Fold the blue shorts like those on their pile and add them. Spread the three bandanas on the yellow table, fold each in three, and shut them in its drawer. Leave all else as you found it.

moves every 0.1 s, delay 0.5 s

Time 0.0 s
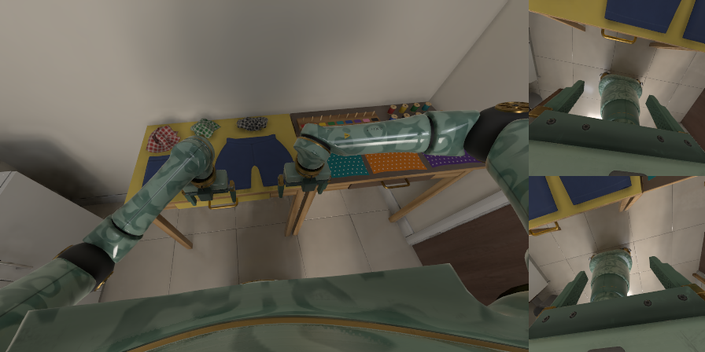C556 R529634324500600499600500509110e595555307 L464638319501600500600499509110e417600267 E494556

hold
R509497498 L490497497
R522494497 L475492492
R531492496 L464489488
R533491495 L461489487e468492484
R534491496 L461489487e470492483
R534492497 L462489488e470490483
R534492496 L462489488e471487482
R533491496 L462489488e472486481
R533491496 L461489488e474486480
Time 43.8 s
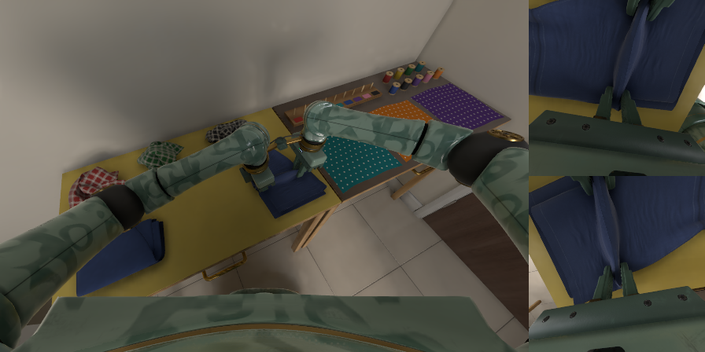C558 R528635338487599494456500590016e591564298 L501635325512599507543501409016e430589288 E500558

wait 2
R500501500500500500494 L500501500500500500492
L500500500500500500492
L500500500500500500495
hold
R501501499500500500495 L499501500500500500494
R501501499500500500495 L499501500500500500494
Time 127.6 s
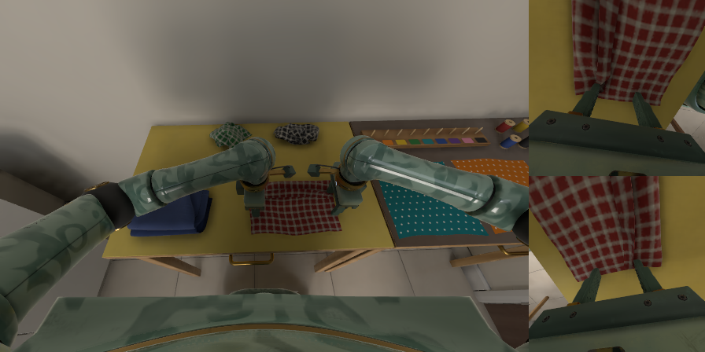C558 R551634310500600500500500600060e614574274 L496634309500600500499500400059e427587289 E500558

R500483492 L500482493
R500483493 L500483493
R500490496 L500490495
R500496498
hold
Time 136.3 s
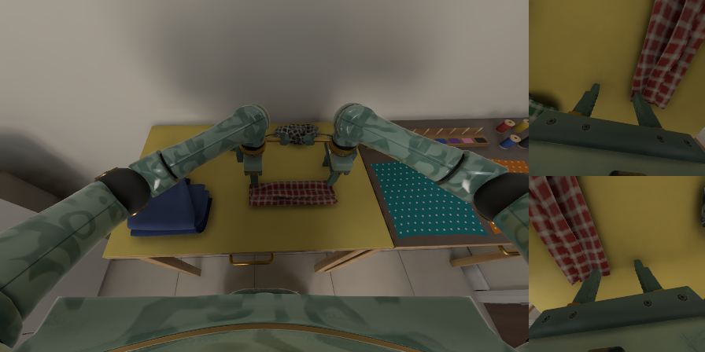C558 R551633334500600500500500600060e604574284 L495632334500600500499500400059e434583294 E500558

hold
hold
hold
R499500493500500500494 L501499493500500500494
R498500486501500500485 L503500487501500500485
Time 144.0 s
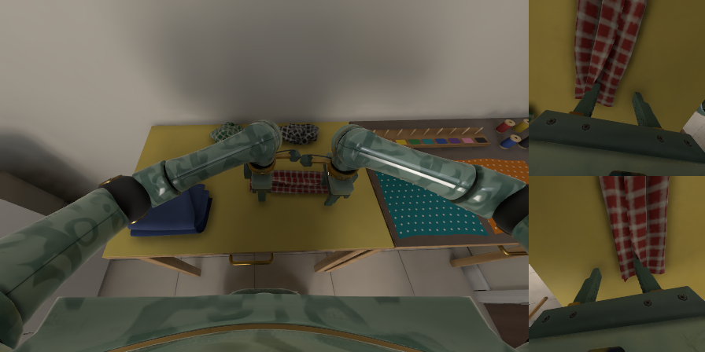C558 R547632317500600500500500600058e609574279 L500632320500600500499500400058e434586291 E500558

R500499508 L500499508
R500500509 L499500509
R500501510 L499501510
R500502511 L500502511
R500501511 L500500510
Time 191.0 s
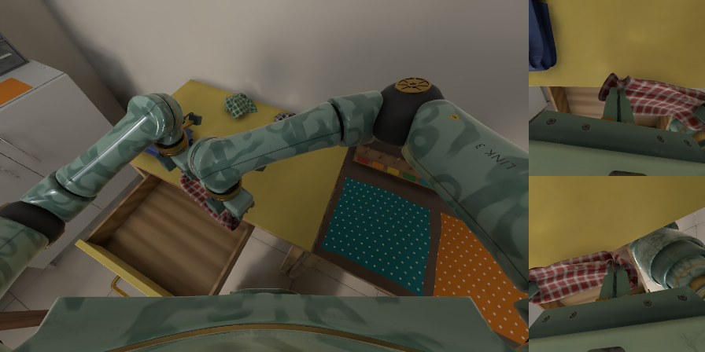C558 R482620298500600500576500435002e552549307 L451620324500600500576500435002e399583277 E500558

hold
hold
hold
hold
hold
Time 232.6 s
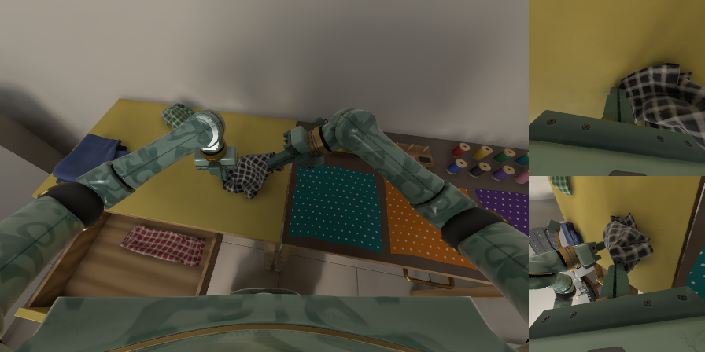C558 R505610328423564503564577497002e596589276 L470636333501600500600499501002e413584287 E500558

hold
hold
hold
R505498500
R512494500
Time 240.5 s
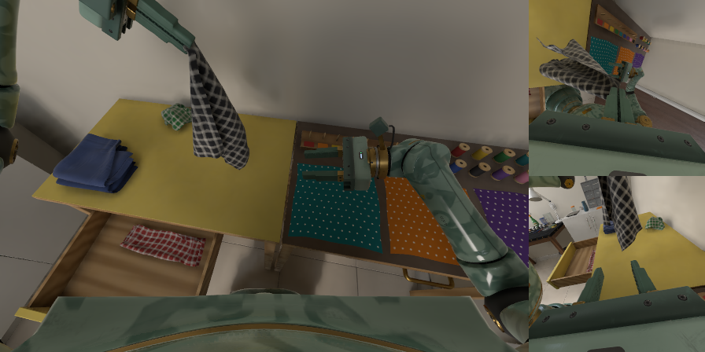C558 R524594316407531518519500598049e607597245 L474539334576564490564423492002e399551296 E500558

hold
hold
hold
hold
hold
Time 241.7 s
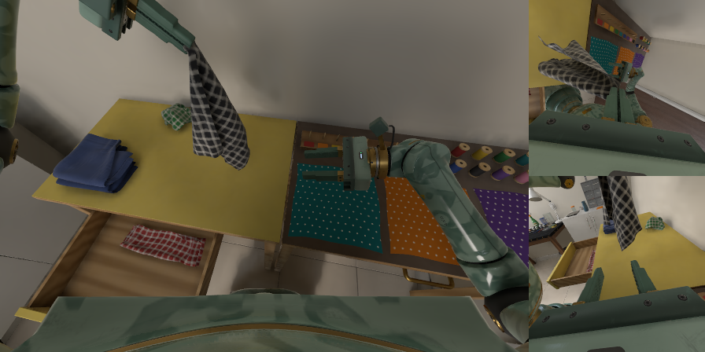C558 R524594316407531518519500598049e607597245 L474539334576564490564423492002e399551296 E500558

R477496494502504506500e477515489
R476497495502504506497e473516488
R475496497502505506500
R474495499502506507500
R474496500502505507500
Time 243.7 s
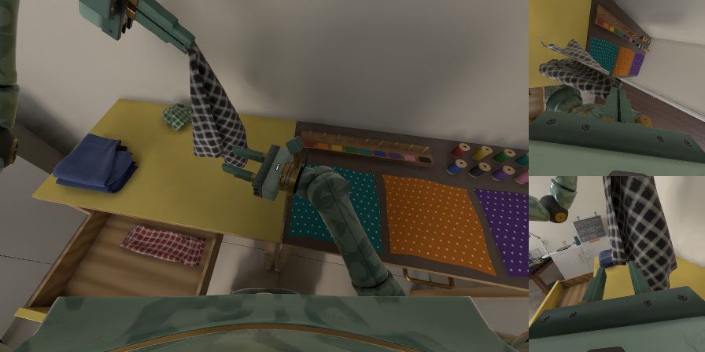C558 R480590319407504538538500593040e564613239 L474539334576564490564423492002e399551296 E500558

R496500501
R492500503
R490499504
R490499504
R491500503
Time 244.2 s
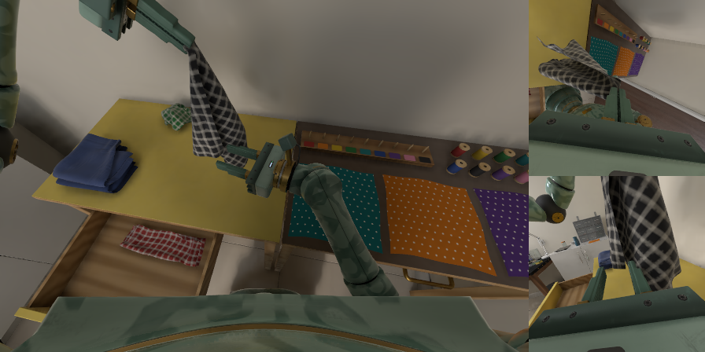C558 R477590320408504538538500593040e561613240 L474539333576564490564423492002e399551296 E500558

R491499503500500500491
R494499501
R498499499500501500482
R500500497
R499500497501500500490
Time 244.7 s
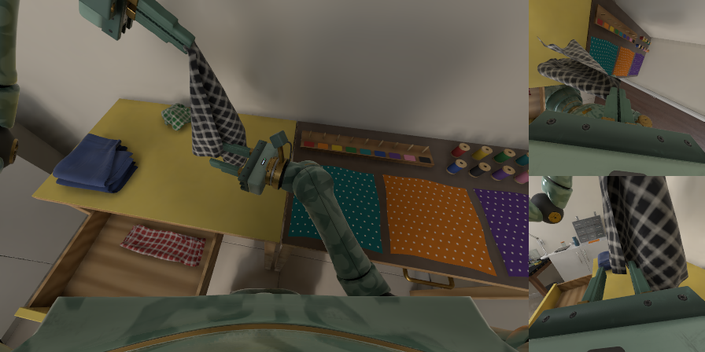C558 R473590322408504538538500593040e558613242 L474539333576564490564423492002e399551296 E500558

R499500497
R500500498500500500494
R500499497
R499499497500500500504
hold
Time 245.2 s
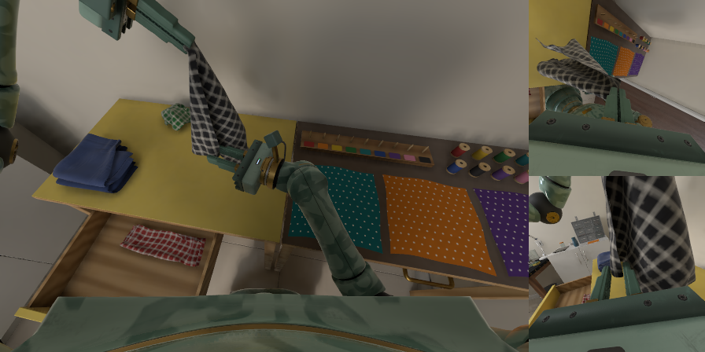C558 R471590322408504539539500592012e555613242 L474539334576564490564423492002e399551296 E500558

hold
R500500500500500500495
hold
hold
hold
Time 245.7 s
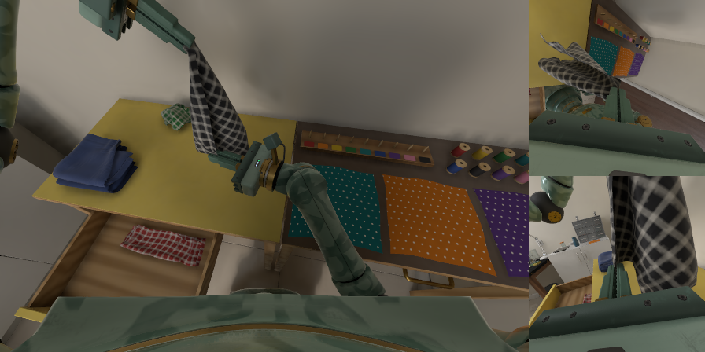C558 R470590321408504538538500592003e555613241 L474539334576564490564423492002e399551296 E500558

hold
hold
hold
hold
hold
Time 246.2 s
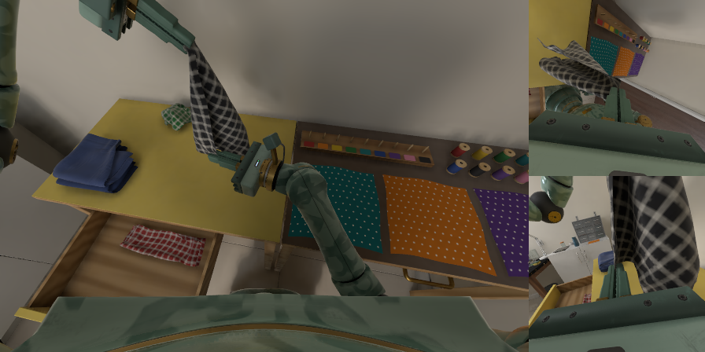C558 R470590321408504538538500592002e555613241 L474539333576564490564423492002e399551296 E500558

hold
hold
hold
hold
hold
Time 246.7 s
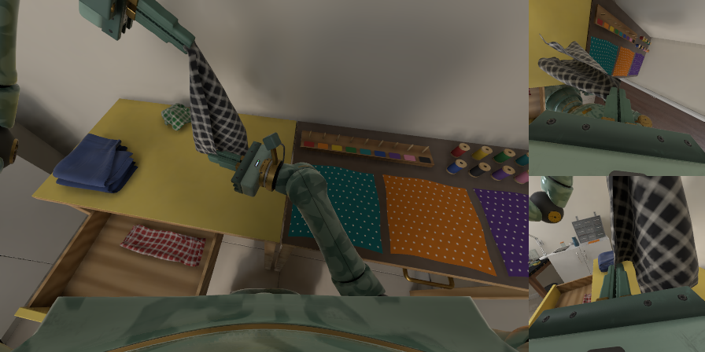C558 R470590321408504538538500592002e555613241 L474539333576564490564423492002e399551296 E500558

hold
R501499499
R503499499499500498500 L499500500499499501500
R505500500499499496500 L497500501499498501500
R507499501498499495500 L496500502499497501500
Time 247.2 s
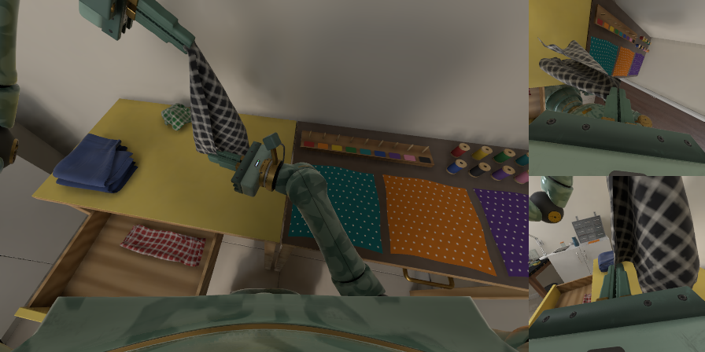C558 R470590321408504538538500592002e555613241 L474539333576564490564423492002e399551296 E500558

R509499500498499493500 L495501503499497502500
R511499500498499492500 L494501503499497502500
R512498501497499491500e506499511 L493502503498496502500
R512498501497499490500 L493503503498495502500
R512497501497499489500 L493503503498495503500
R514496501497499489500 L493504503498495503500
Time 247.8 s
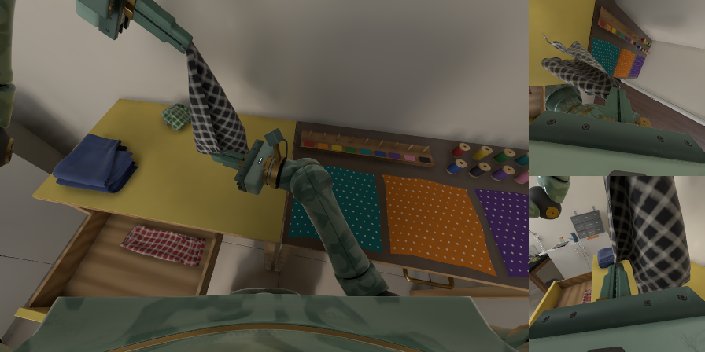C558 R472590321408509538538500593002e557613243 L473539334575565491565424494002e398550296 E500558

R515496501496498488500 L492504504498494503500
R515496502496498487500 L491505504498494503500
R515495503496498486500 L491506504498494504500
R516493502495498486500 L492507503497493504500
R517492502495498486500 L492507503497493504500
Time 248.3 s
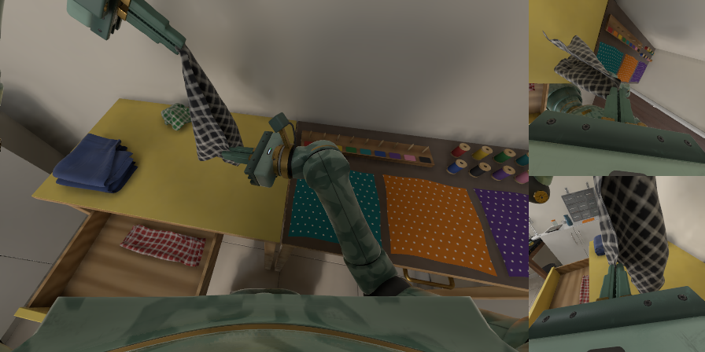C558 R479589321411529535536498593002e561611250 L469540336573569495569428503002e396549294 E500558

R516492503495498486500e513478534 L492508503497493504500
R516492504495498485500e512475535 L493509503497493504500
R516491504496498485500 L493510503497493504500
R516490504496498485500 L493510503497493504500
R515489504495498485500 L494510502497493503500
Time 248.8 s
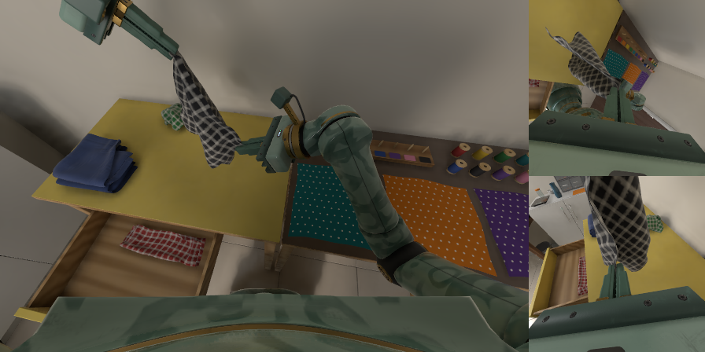C558 R488586323420552529532497595002e570605266 L464544339568573501572433514002e393548292 E500558

R514489504495498485500 L495510502498493503500
R513489504496499486500 L495510502498493504500e499504498
R513489504496499486500 L496510502497494504500
R512488504496498487500 L497511501497494504500
R510488504496498488500 L497511501498494503500
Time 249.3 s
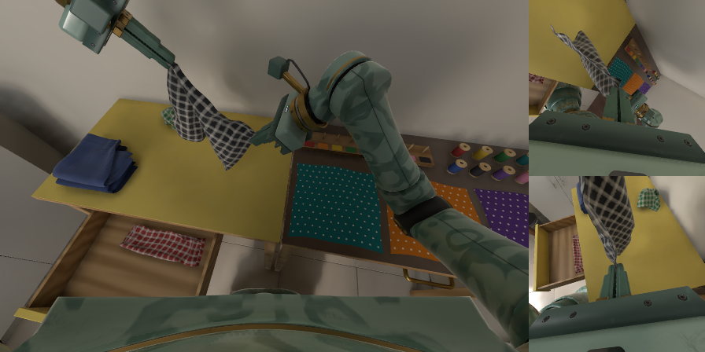C558 R496581325436574521528497596002e577591284 L461549340562578505574439527002e390547291 E500558

R509488504496499488500 L497510500498494503500
R509489504496499489500 L498509500498495503500
R508490504497499490500 L499508500498495503500
R506491503497499491500e495477508 L500508500498496502500
R505491502498498492500 L500507500498496502500
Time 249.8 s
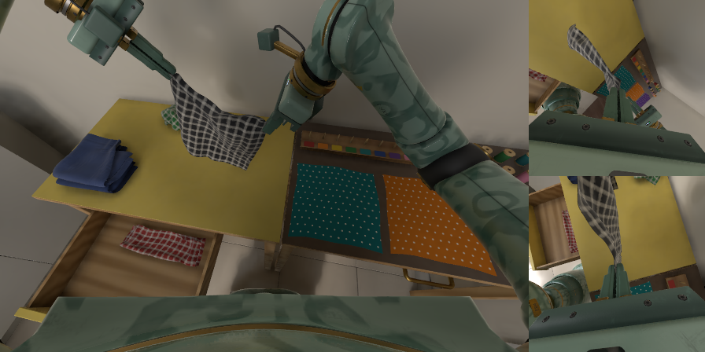C558 R503576327455588514525497597002e582570298 L458555342557582508574445538002e389549289 E500558

R504492503498499493500 L500506500499496502500
R504493503498499494500 L500505500499497502500
R503494502499499495500 L500504499499498501500
R502496501499500497500 L500502500
hold
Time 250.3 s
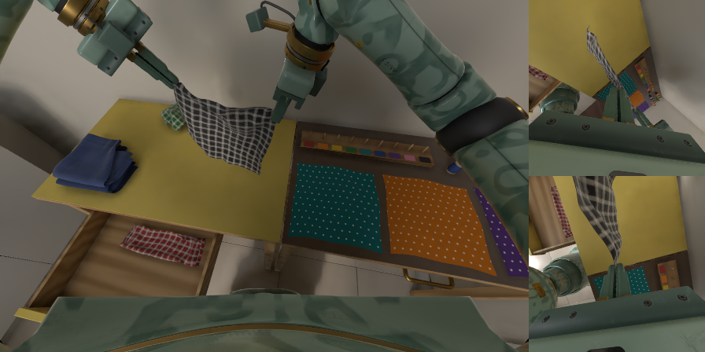C558 R507570330474596507523499597002e581553304 L458560342551585510573451547002e389549289 E500558

hold
R500500499
hold
hold
R500499499
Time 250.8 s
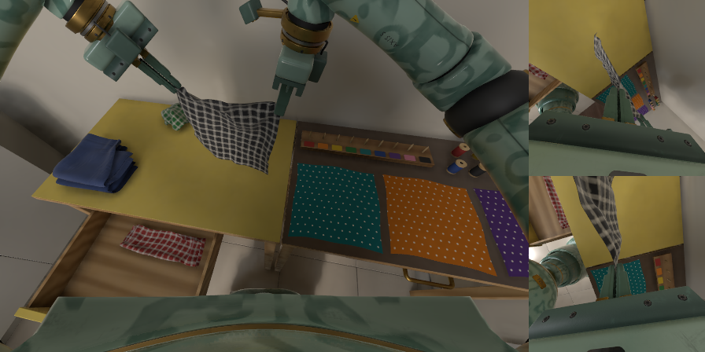C558 R509568331483599504522500598002e580545306 L458563342549586511572453551002e389550288 E500558

R500499498
hold
hold
hold
hold
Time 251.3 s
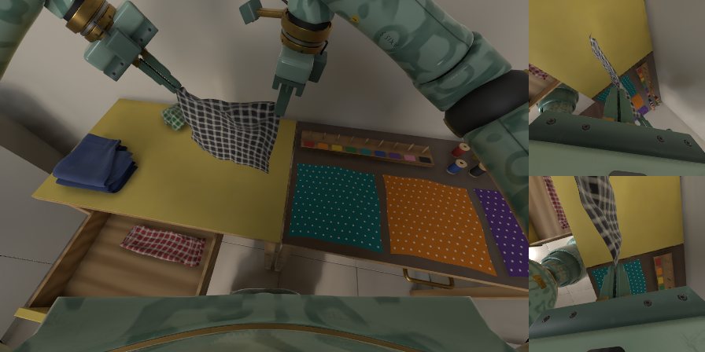C558 R509568331483598504522500598002e580545306 L458563342549586511572453551002e389550288 E500558

hold
hold
hold
hold
hold
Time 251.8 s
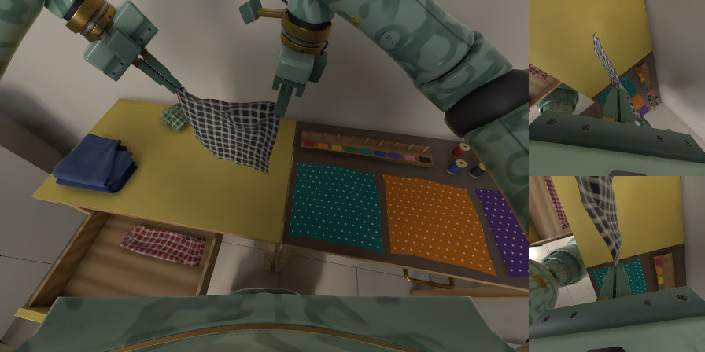C558 R509568331483598504522500598002e580545306 L458563342549586511572453551002e389550288 E500558

R501501505 L501503505
R502503512 L502508511
R504505518 L504513518
R506506522 L505515522
R507506526e492510500 L506517526
R507507529 L506519528
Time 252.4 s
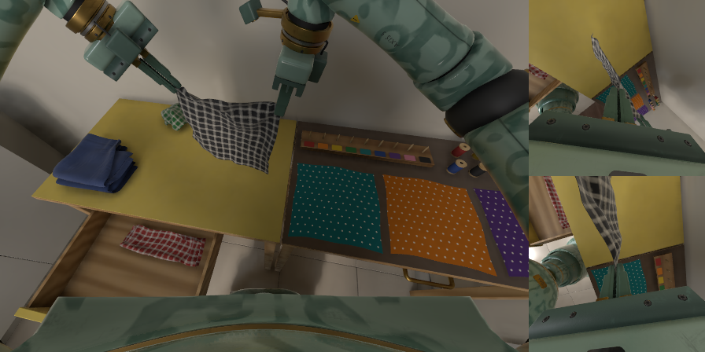C558 R509568331483598504522500598002e580545306 L458563342549586511572453551002e389550288 E500558

R506508529 L506520530
R507507529 L506519530e525509513
R507506527 L506517527
R506506525 L505516524
R504505519 L504512520
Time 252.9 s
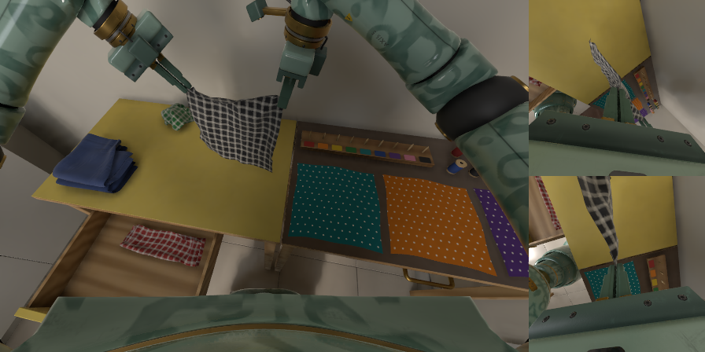C558 R511570341483598503522501598002e577548307 L460570352549586510572453551002e395553293 E500558

R503505513 L502511514
R501512504 L500516504
R499521494501500500500e501521495 L499522495500499501500
R497523486502500499500 L497522487499498502500
R496520481503500499500 L496518483497497503500
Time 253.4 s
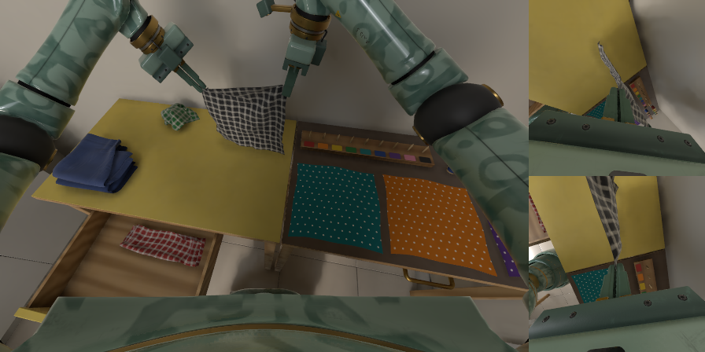C558 R515574354483598503522501598002e570550307 L463579366549586510572453551002e408556299 E500558

R496519478504500499500 L496516481497496504500
R496518478504500500500 L496516481497496504500
R496518479503500499500 L496516481496496504500
R495518479503500499500 L496515481496496504500
R496518479503500499500 L496516481496496504500
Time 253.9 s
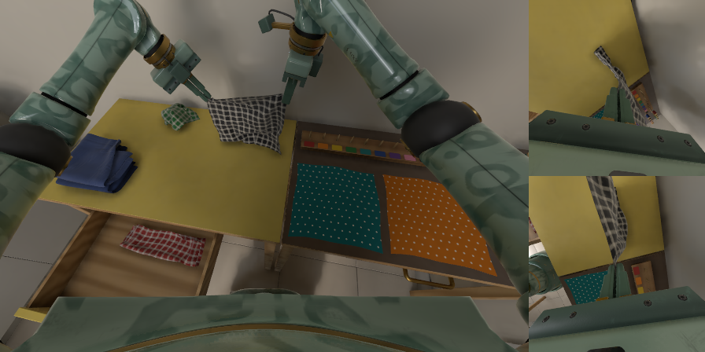C558 R515583356483598505522499598002e570557305 L463589368548587511572454552002e409561298 E500558

R496518478503500500500e505520489 L496515482497496504500
R495518479504500500500e503520488 L496515482497496503500
R495518480504500499500e503518488 L496515482496496503500
R496518480503500499500e503516489 L497515482496496504500
R496518480503500499500e503516489 L497515483497497504500
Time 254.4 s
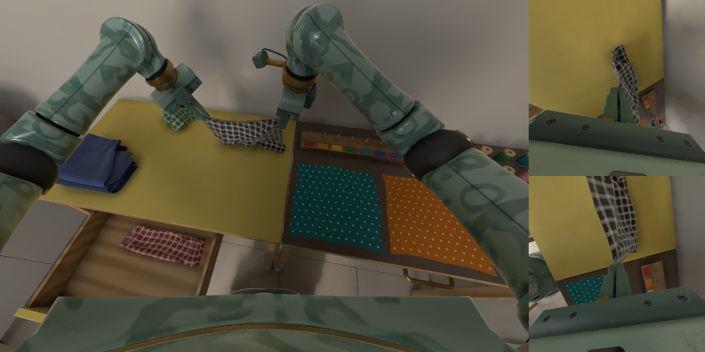C558 R513593345485598512522492597002e575568301 L461598359541591509571463560002e402565293 E500558

R496517480503501499500e502516489 L496515483497497504500
R496516480503500499500 L496514483497496503500
R496516481503500499500 L496514484497496503500
R496516481503500499500 L497514484496497503500
R496516482503501500500 L497513484496497504500
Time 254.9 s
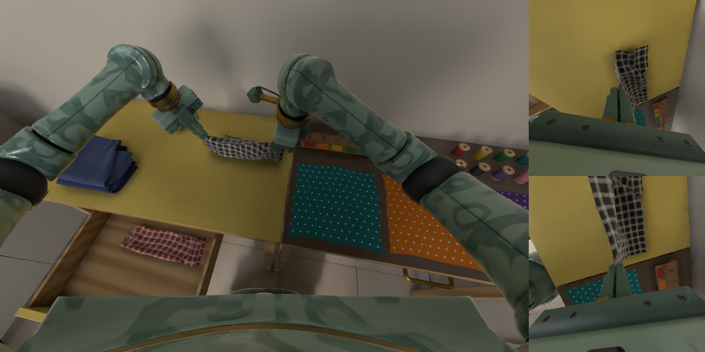C558 R510603335486597519522485596002e578578295 L459607349534594506568471567002e398568288 E500558

R497516482503500500500 L497513484497496504500e497507492
R497515483504500499500 L497513484497496503500
R496515483503500499500 L497513485497497503500
R496514483503500499500 L497513486498497503500
R497514484503500499500 L497512486498497503500
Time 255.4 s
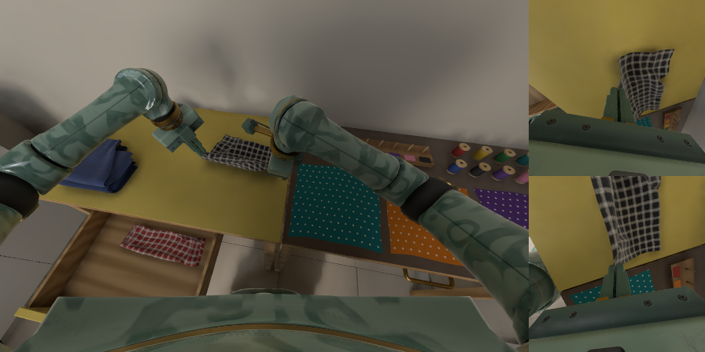C558 R508612324488596524523479595002e578585289 L457615341528596503565479573002e395571284 E500558

R497514484503500500500 L497511486497497503500
R497513484503500500500 L497511486497497503500
R497512485503501499500 L497511487498497503500
R497512486502501499500 L497510488498498503500
R497512486502500500500 L497510488498498502500
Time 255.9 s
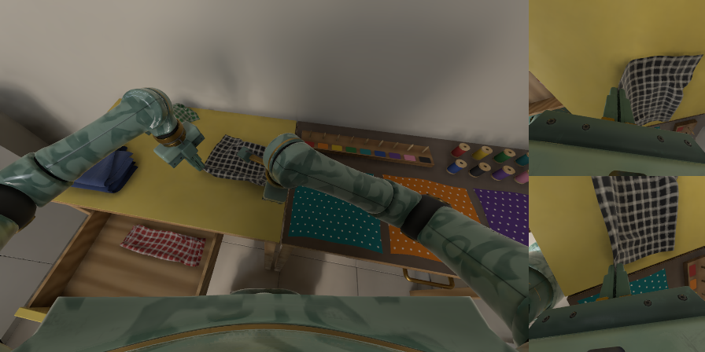C558 R506620315489595530523473594002e578592282 L455622333522598499562487578002e393573281 E500558

R497512487503500500500 L498510488498497502500
R498511487 L498509489498497502500
R498510487502500499500 L498509489498498503500
R498510488502500499500 L498509490498498503500
R498509489502500500500 L498508491498498502500
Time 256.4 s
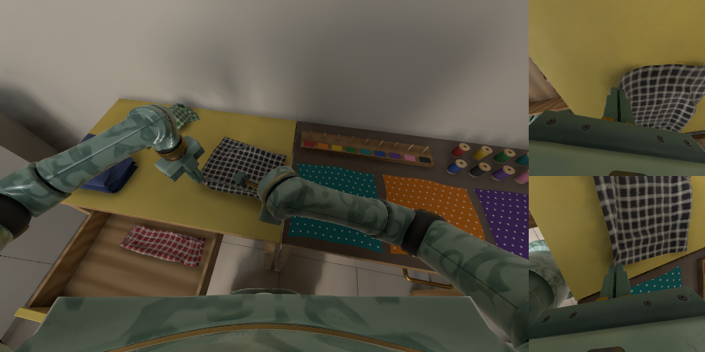C558 R504628307490593535523468592002e578597277 L453628326516599496558493581002e391575278 E500558

R498505494 L498504494
hold
R500500499
hold
hold
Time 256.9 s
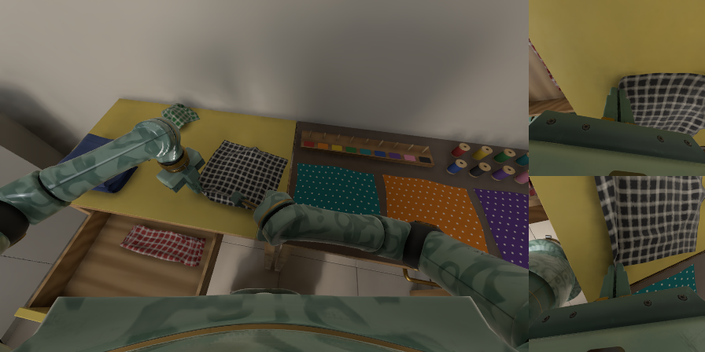C558 R503634301491592539523464590002e578600272 L452634320512599493555499584002e390576276 E500558

R500500499 L499499498
R499500499 L498500496
R498500499 L497500493500501500500
R498500498 L495500491499502499500
R497500499 L494500490499503499500
R497500499 L494499490499503499500
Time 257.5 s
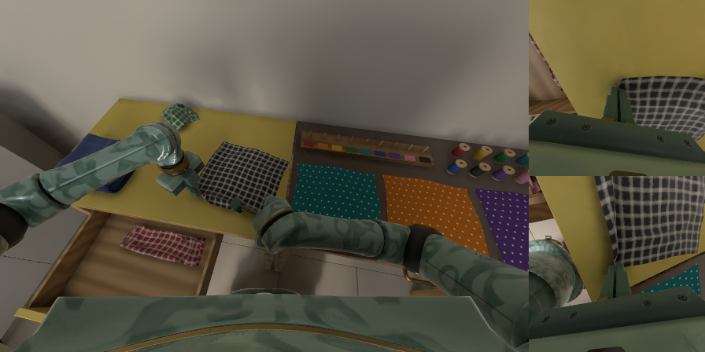C558 R502635299491591540523463590002e578601271 L452635318512599492554500584002e390576275 E500558

R497500499 L494499489
R497500498 L494500489499502499500
L495500490499503499500
R497500499 L495499491
L496500492499502500500
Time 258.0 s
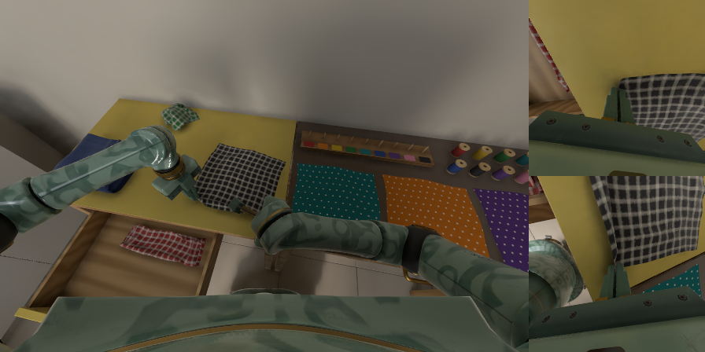C558 R502635299491591540523463590002e577601271 L450635315513599492556500583002e387576272 E500558

L496500494
R499500500
hold
L500500499
hold
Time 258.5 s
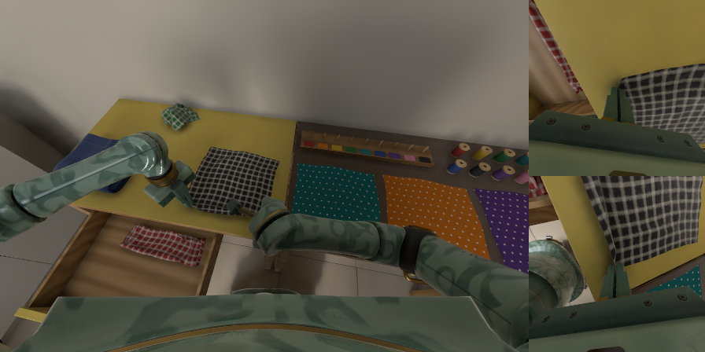C558 R500635298491591539523463590002e575601271 L447635309514599490560500580002e383574269 E500558

R500500499499500500511 L500500499501500500511
R500500497494500500500 L499500497502499502500
R499501492488499501520 L497499495503497503514
R498502490485499501500 L496499494503496504500
R497503488484499501515 L496499493503496505513
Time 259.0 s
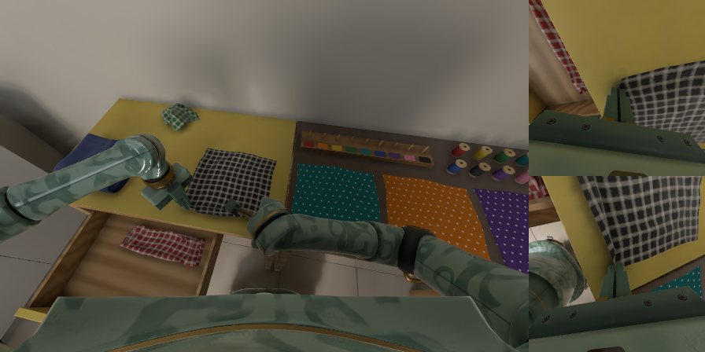C558 R500635298491591539523463590002e575601271 L446635308514598489561500579002e383574268 E500558

R497501489484499501500 L496500493503496505500
R498501489486499501500 L495500493503496504500
R498499491491499501500 L495500492
R499500491 L495500492500499501500
R499500491 L495500493
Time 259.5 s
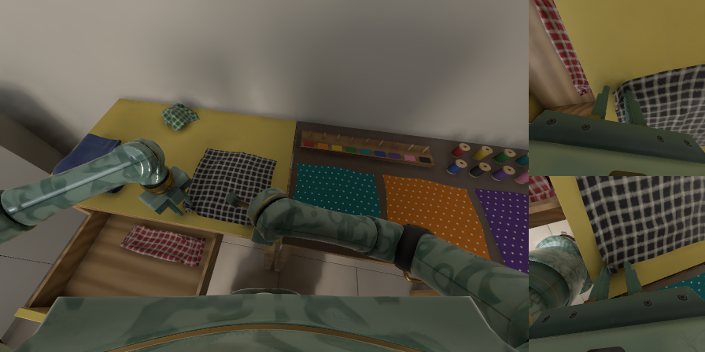C558 R500634296490596524523478595038e574601271 L445635306509599494557500582039e381573266 E500558

R499500491 L495500493
R499500490 L495500493
R499499490 L494499493
R499494488 L493493490
R499487486500500500497 L492487489500500501497
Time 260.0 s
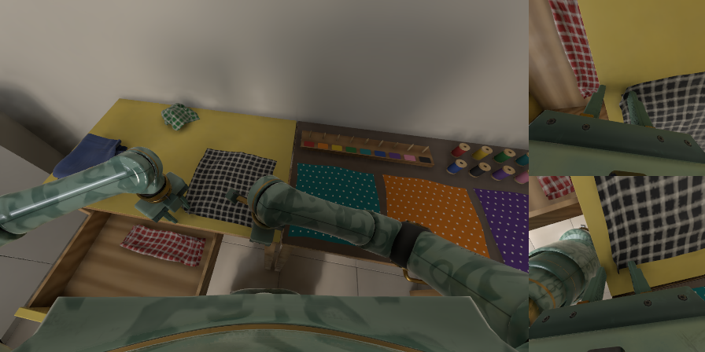C558 R499635291488599507522495598040e573601273 L442635302505600497553500584040e379572264 E500558

R501482490498500497500 L493482493501496502497
R503479496496500494500 L495479498501493502500
R505477500495500492500e493466543 L496478501501491503500
R506478500495500492500e495460545 L497480501502491503500
R505486500496500494500e497472528 L498487500
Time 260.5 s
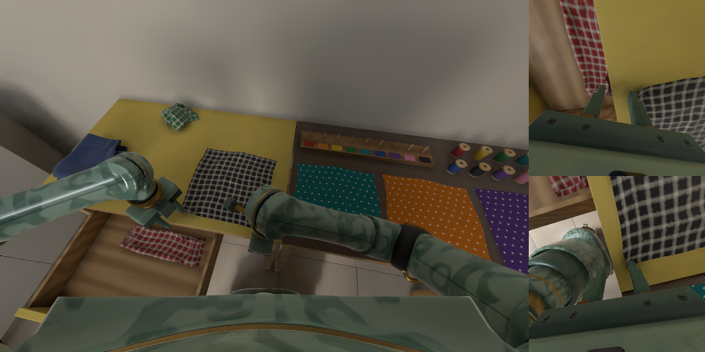C558 R498633285488599508522495598039e573601272 L439633298505600497553500584040e376570260 E500558

Re498489510 L499495500500498501500
L500499500
hold
hold
hold
